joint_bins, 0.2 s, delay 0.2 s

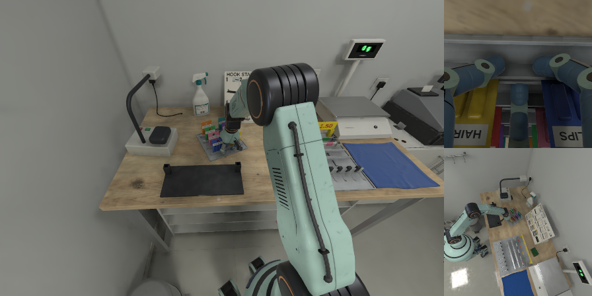R joints 18 32 93 9 35 -79, 543 -172 25, 21 -2 -98, 56 82 10, 24, tips 0 -23 147, 21 13 146, -10 7 146. Torso joints 256. Base. Camera 43 168 626, 60 -37 -71, -52 -85 0

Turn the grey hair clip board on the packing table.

138 131 123 139 135 93 14 128 129 128 127 128 128 128 128 128 128 128 128 128
